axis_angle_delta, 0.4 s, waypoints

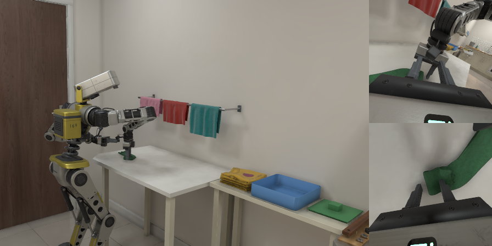R 368 -18 25, 7 6 -100, 76 65 9, 44. L 315 51 134, 61 -79 0, -79 -61 11, 41. Base. Camera -915 -1939 649, 68 72 -16, 73 -68 4

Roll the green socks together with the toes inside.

right position: 0.0 0.0 -0.2
base: 0.0 0.0 0.0
